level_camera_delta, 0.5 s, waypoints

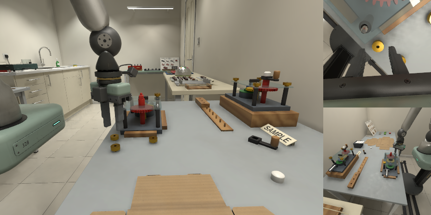R -143 180 455, -1 100 0, 85 1 -53, 40. Base. Camera 1029, 0 28 96, 100 1 0

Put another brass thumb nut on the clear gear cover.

R499536499500508499500 B500500500
